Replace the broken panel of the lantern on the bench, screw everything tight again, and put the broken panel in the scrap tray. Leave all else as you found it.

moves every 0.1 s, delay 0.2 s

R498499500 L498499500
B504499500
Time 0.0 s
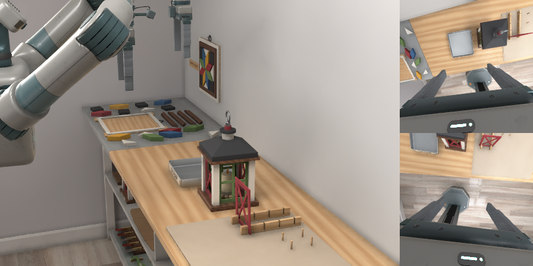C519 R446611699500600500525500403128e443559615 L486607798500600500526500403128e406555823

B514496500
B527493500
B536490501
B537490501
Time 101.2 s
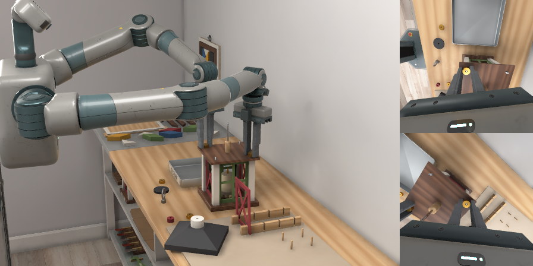C519 R545684743500600500575500434023e493617675 L506684766500600500588500547023e447588820

hold
R499499499500508500510 L499499500500508500510
R499499499500519500509 L499499500500518500509
R498499500500538500500 L499499500500537500500
R498499500500554500500 L499499500500553500500
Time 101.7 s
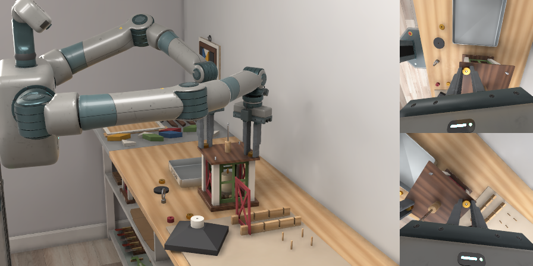C519 R545684743500600500572500431032e493617675 L506684766500600500590500543032e447589821

R498498500500565500500 L499499499500565500500e503516505
R498498500500570500500 L499499499500569500500
R498499500499571500500e498498507 L499499499501571500500
R498499499499572500500 L498499499501571500500
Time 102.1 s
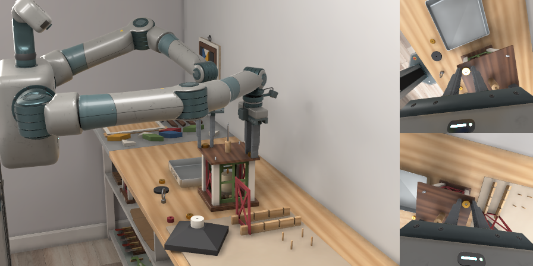C519 R545684743500600500520500402032e493617675 L506684766500600500599500485032e447593823

R499499500499572500500 L498499500501571500500e502515504
R499499499500572499500 L499499500500571500500
R499499499500571499500 L499499500500571500500e502513503
R499499499500571499500 L499499500500571500500
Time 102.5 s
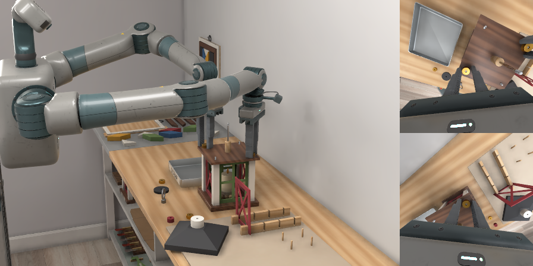C519 R545684743499600499441499419032e493615676 L506684766500600500556500417032e447597825

R499499499500572500500 L499499499501571500500
R498499500500572500500 L499500500501571500500e503512500
R498499500500572500500 L499499500501571500500
R498498499500572499500 L499499500500571500500
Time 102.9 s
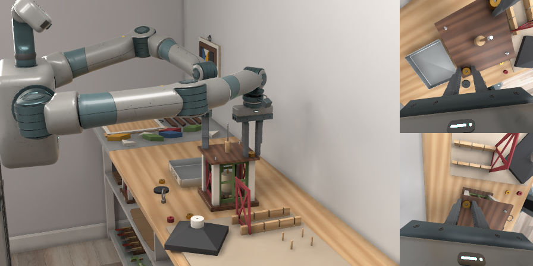C519 R545684743500600500401499489032e493615676 L506684766501600500478500402032e448601826

R498498499500572499500 L499499499500571500500e502512501
R499498499500572499500 L499499500500571500500
R498499500500571500500 L499499500501571500500e502508499
R498500500500571500500e499496508 L498500500501571500500
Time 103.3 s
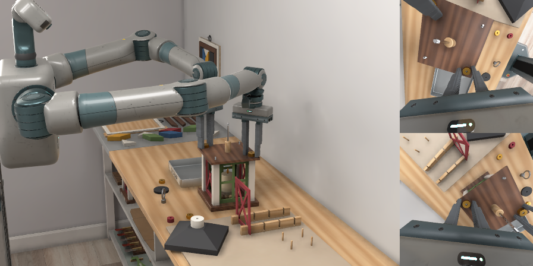C519 R545684743500600500425500566032e493614675 L506684766500600500414500450032e448604827

R498500499500571500500 L499499499501571500500
R499499499500572500500 L499499499500571500500
R499498499500572500500 L499499499500571500500e502508499
R499498499499572500500 L499499500500571500500
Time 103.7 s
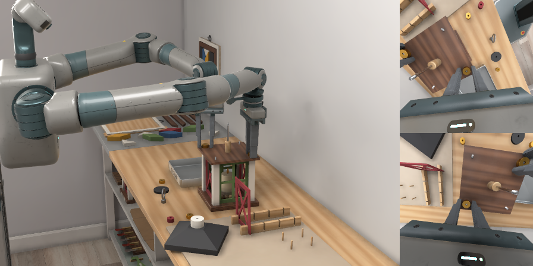C519 R545684743500600500497500600032e492612675 L506684766500600500404500529032e448607827

R498499499499572500500 L499499500501571500500
R498499499499571500500 L498499500500571500500e502508499
R498499500500571499500 L499499500500571500500
R499499500500571499500 L499499499500571500500
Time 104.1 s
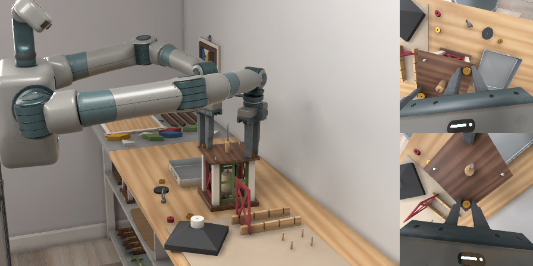C519 R545684743500600500572501569032e492611676 L506684766500600501456500590032e448609828

R499499499500572500500 L499499499500571500500e502506498
R499499499500567500500 L498499500500566500500
R498499499500541500500 L499499500500540500500
R498499499500508500468 L499499500500508500468
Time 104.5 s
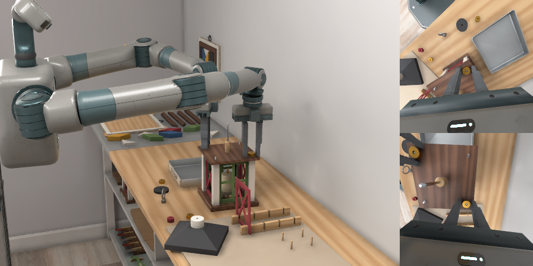C519 R545684743500600500600500494032e492609676 L506684766500600500536500593032e448611828

R498498500500472500500 L499499499500472500500
R499499499500448500500 L499499499500448499500e501498498
R499499499500435500500 L499499499500434499500
R499499499500430500500 L499498500500430499500e501494497
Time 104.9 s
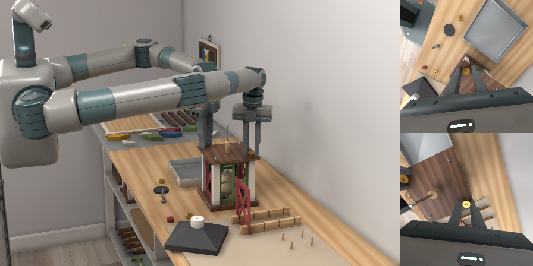C519 R545684743500600500599500488023e492610676 L506684766500600500542500591032e448611828

R499499499500429500500 L499499500500429500500
R498499499500428500500 L499499500500429500500e501494496
R498499499500428501500 L499499499499428500500
R498499499500428501500 L499499499499428500500
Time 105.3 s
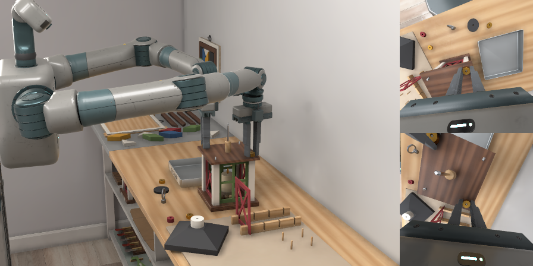C519 R545684743500600500578500562023e492611676 L506684766501600500464500593022e448609828

R498499499500429501500 L499499499499428500500e501495497
R498498499500429501500 L499499499499428500500
R498499499500428501500 L499499499500428499500
R498499499500428500500 L499499499500428499500e501495497
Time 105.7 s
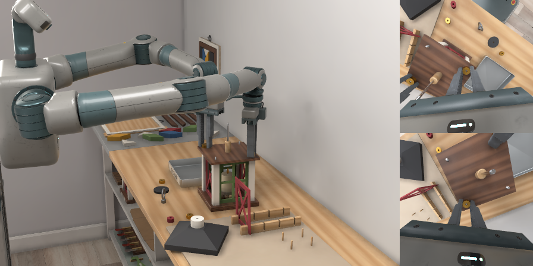C519 R545684743500600500507500600023e492613676 L506684766500600500407500536022e448606827

R498499499500428500500 L499499499500429499500
R498499499500428501500 L500499499500429499500e501493496
R498498499500428501500 L500499499500429499500
R498498499500428501500 L500499499500428499500e500491496
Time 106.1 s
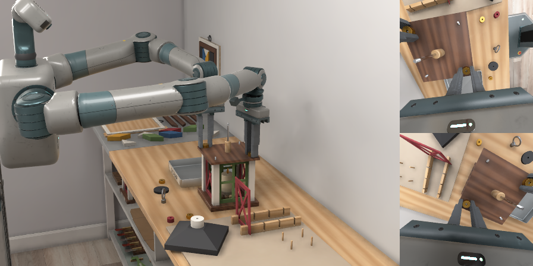C519 R545684743500600500424500565023e493614675 L506684766500600500415500447022e448604827

R498499499500429501500 L500499499500428499500
R498499499500429501500 L500499499500428499500e500489495
R498499499500428501500 L500499499500428499500
R499499499500428501500 L500499500500428499500
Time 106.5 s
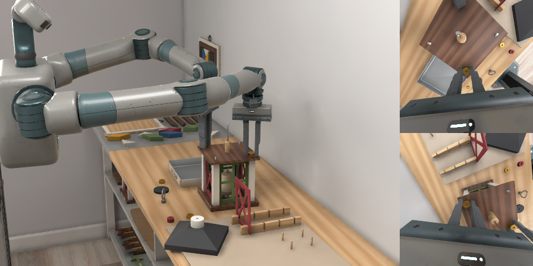C519 R545684743500600500400500498023e493615675 L506684766500600500472500404022e448601826

R499499499500428501500 L500499500500428499500e501490494
R499499499500428501500 L500499500500428499500
R499499499500428501500 L500499500500428499500
R499499499500429500500 L500499500500429499500e501488492
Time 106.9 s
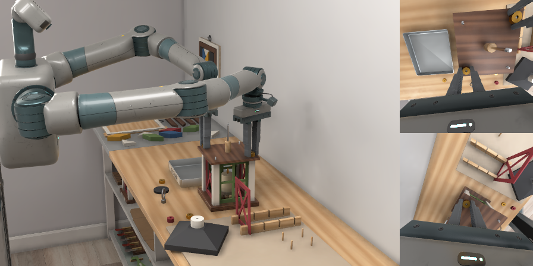C519 R545684743500600500434500425023e493616675 L506684766500600500552500415022e447597825

R499499499500429500500 L500499500500429499500
R499499499500428500500 L500499500500429500500
R499499499500428500500 L500499500500428500500e500486490
R499499499500432500500 L499499500500432500500
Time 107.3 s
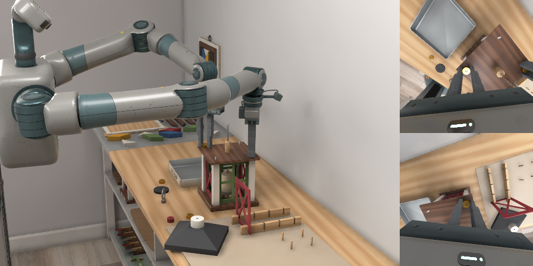C519 R545684743500600500510500400023e493616675 L506684765500600500598500480022e447593823

R499499499500451500500 L499499500500451500500
L499499500501473500500
hold
hold
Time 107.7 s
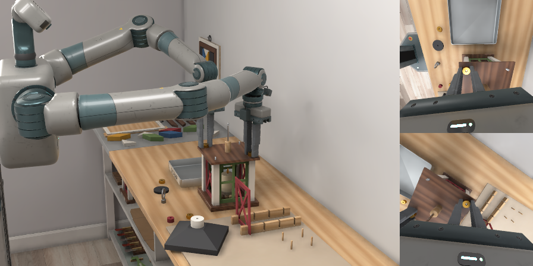C519 R545684743500600500572500431023e493617675 L506684765500600500588500548022e447588820

hold
R499499499500500500500
R499499499500504500510 L499499500500505500510
R499499499500512500509 L499499500500512500509
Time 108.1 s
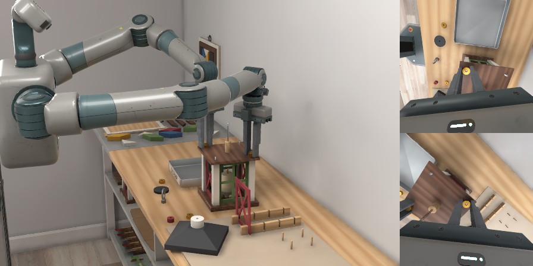C519 R545684743500600500575500434023e493617675 L506684765500600500585500552022e447588820

R499499500500527500500 L499499500500527500500
R498499500500546500500 L499499500500546500500
R498498500500560500500 L498499500500561500500e503515505
R498498500500568500500 L499500500500569500500
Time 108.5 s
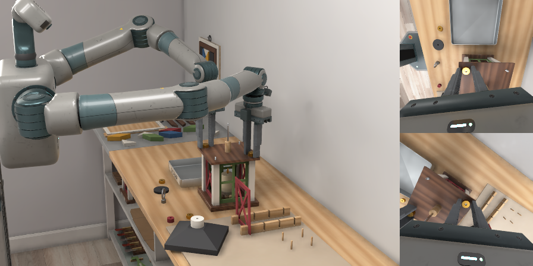C519 R545684743500600500555500417032e493617675 L506684766500600500596500528031e447590822

R498499500500571500500 L499499500501571500500
R498499499500572500500 L499499499501571500500e502515504
R498499499499572500500 L498499500501571500500
R499499499499572500500e498497507 L499499499500572500500
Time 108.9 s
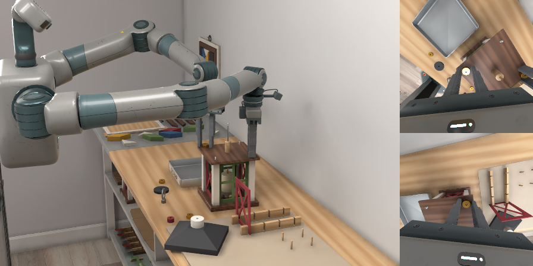C519 R545684743500600500479500402032e493616675 L506684766500600500587500451031e447595824

R498499500499571500500 L498499500500572500500
R499499500500571499500 L499499500500572500500e502514503
R499498499500571499500 L499499500500571500500
R499498499500572499500 L499500499501572500500e503512500
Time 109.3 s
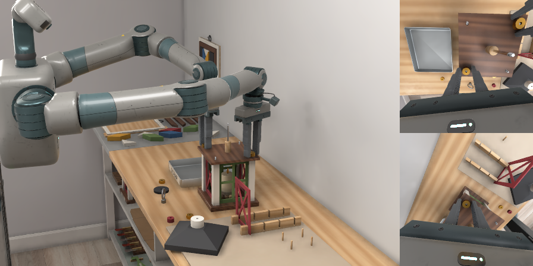C519 R545684743499600499414499449032e492615676 L506684766500600500522500403031e447599826

R499499499500572500500 L499499499501572500500
R498499500500572500500 L499499499501572500500e502510500
R498499499500572500500 L499499500500571500500
R498499499500572499500 L499499500500571500500e502509500
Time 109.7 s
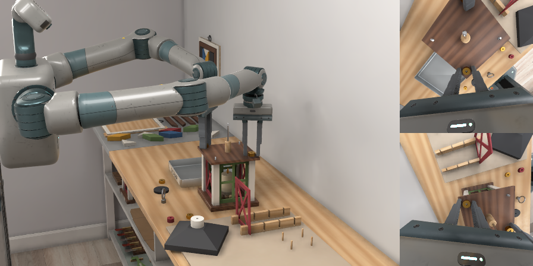C519 R545684743499600500404499529032e492614676 L506684766500600500443501418031e448603827

R499499499500572499500 L499499500500572500500
R498499499500571500500 L499499499501572500500
R498499499500571500500 L499500500501572500500e502509499
R498499500500571500500 L499499500501572500500
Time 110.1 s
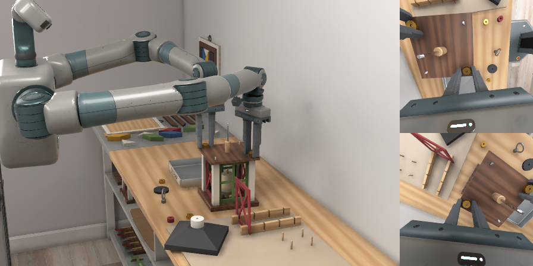C519 R545684743500600500457500590032e492613675 L506684766500600500401500486031e448606827

R499499500499572500500 L499499500500572500500
R499499500499572500500 L498499499500572500500e502508499
R499499499499572500500 L498499500500571500500
R499498499500572499500 L499499500500571500500
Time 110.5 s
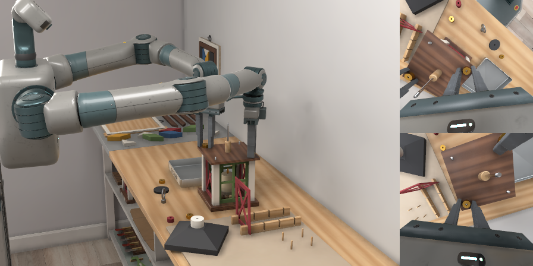C519 R545684743499600500537500593032e492612676 L506684766500600500423500564031e448608828

R498498499500571499500 L499499500500571500500e502508499
R498499499500571499500 L499499499500572500500
R498499499500571500500 L499499499501572500500
R498499499500572500500 L499499499500572500500e502506498
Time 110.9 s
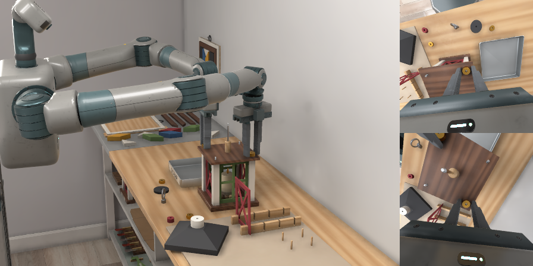C519 R545684743500600500593500535032e492611676 L506684766500600500495500600031e448610828

R499499500500555500500 L499499500500555500500
R499499500500526500500 L499499500500525500500
R499499500500489500468 L499499500500489499468
R498499499500459500500 L499499499500459499500
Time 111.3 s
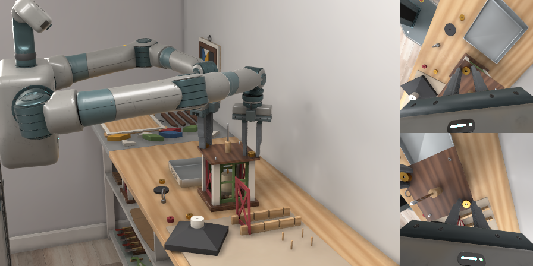C519 R545684743500600500596500471032e492610676 L506684766500600500557500582031e448611828

R498499499500440500500 L499499499500441499500e501499498
R499499499500432500500 L499499499500432500500
R499499499500429500500 L499499499500429500500e501495497
R499499499500428500500 L499499499500428500500
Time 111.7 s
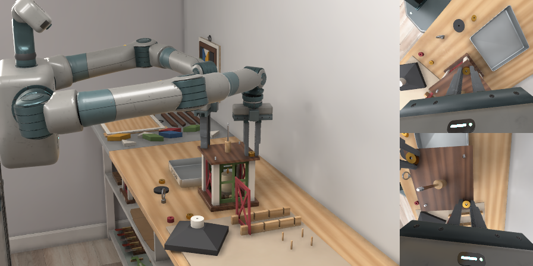C519 R545684743500600500597500526023e492611676 L506684766500600500505500600023e448611828

R499499499500428500500 L499499499500428499500e501492496
R499499499500428501500 L499499499500428499500
R499499499500429501500 L499499499499428499500
R499499499500429500500 L499499499499429499500e500496499
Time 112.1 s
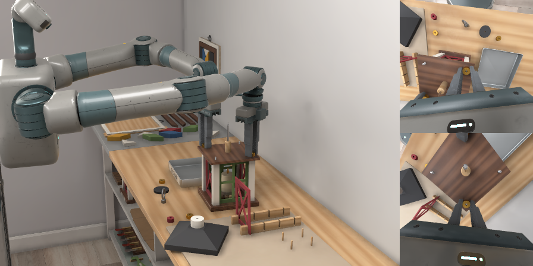C519 R545684743500600500546500589023e492612676 L506684766500600501429500571023e448608827

R499499499500428500500 L499499499499429499500
R499499499500428500500 L499499499499428499500e500493498
R499499499500428500500 L499499499500428499500
R499499499500428500500 L499499499500428499500
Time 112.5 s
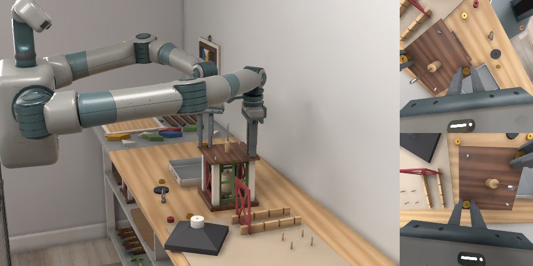C519 R545684743500600500456500590023e492614676 L506684766500600500401500486023e448606827

R499499499500428500500 L499499499500428499500e500493497
R499499499500428501500 L499499499500428499500
R499499500500429501500 L499499499500428499500e500490496
R499499500500429501500 L499499499500429499500
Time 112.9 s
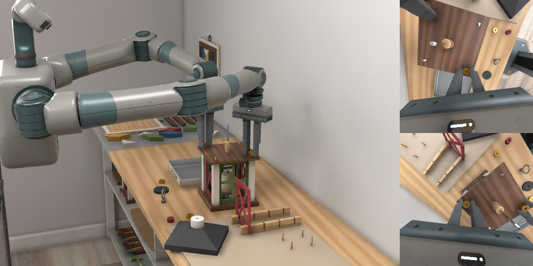C519 R545684743500600500408500538023e493615675 L506684766500600500436500424023e448603826

R499499500501428501500 L499499499500429499500
R499499499501428501500 L499499499500429499500e501491495
R498499499500428501500 L499499499500428499500
R498499499500428501500 L499499499500428500500e501489493
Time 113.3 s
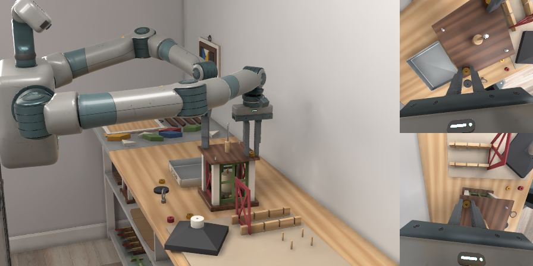C519 R545684743500600500409500458023e493615675 L506684766500600500512500401023e448600826

R498499499500428501500 L499499499500428500500
R498499499500428501500 L499499499500428500500e500489493
R498499499500428500500 L499499499500428499500
R498499499500429500500 L499499499500428499500
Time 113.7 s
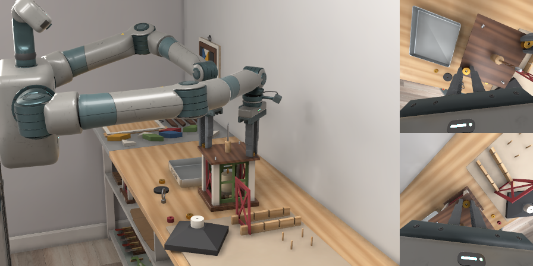C519 R545684743500600500470500405023e493616675 L506684766500600500581500442023e447596824

R498499499500429500500 L499499500500428499500e500488492
R498499499500428500500 L499499500500428499500
R498499499500440500500 L499499500500441499500
R498499499500462500500 L499499500500463499500
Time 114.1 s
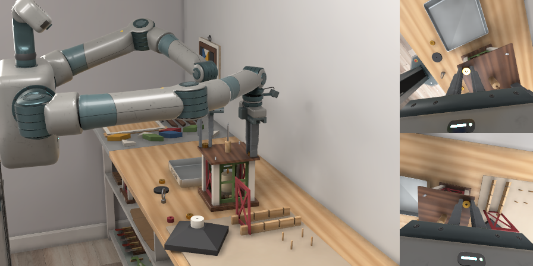C519 R545684743500600500550500413023e493617675 L506684766500600500598500521023e447591822

hold
hold
hold
hold
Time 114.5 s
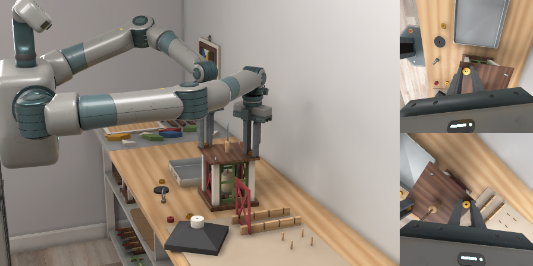C519 R545684743500600500575500434023e493617675 L506684766500600500586500551023e447589821

R498499499500509500510 L499499499500508499510
R498499499500519500509 L499499499500518500509e502505500
R498499499500538500500 L499499499500537500500
R499499499500554500500 L499499500500554500500
R499499500500566500500 L499500500500566500500e503516505
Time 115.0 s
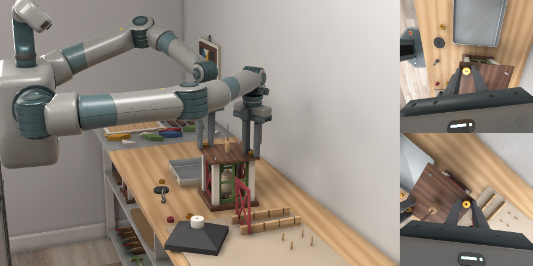C519 R545684743500600500567500426032e493617675 L506684766500600500591500541032e447590821

R499499500500570500500 L499499500500570500500
R498499500500571500500e499497506 L499499500500571500500
R498499499500572500500 L499499500501571500500
R499499499500572500500 L499499500500572500500e502514503
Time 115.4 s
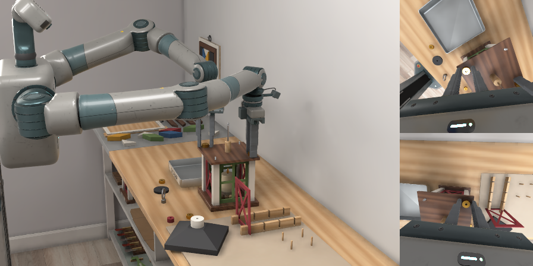C519 R545684743500600500500500400032e493616675 L506684766500600500595500469032e447595824

R499499499500572500500 L499499499500572500500
R499498500500571500500 L499499500500572500500
R499498500500571500500 L499499499501572500500e502513502
R498498500500572500500 L498500500501572500500
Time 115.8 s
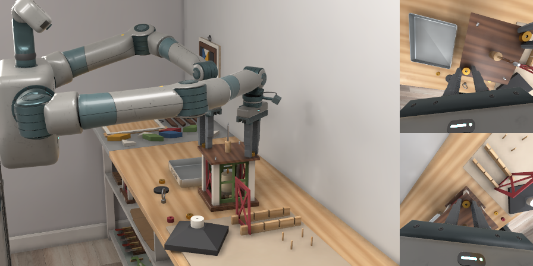C519 R545684743500600500426500433032e493615676 L506684766500600500541500409032e447599825

R498499499500572499500 L499499499501572500500e502510500
R498499499499572499500 L499499499500571500500
R499499499500572500500 L499499499500571500500e502509500
R499499500500572500500 L499499500500571500500
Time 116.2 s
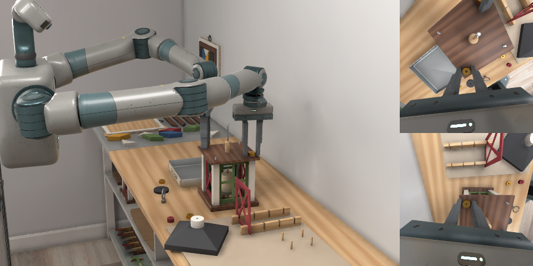C519 R545684743500600500400500509032e493614675 L506684766500600500461501408032e448602826

R499499499500572500500 L499499500501572500500
R498499499500571500500 L499499500500572500500e502510500
R498499499500571500500 L499499500501572500500
R498499499499571499500 L499499500500572500500
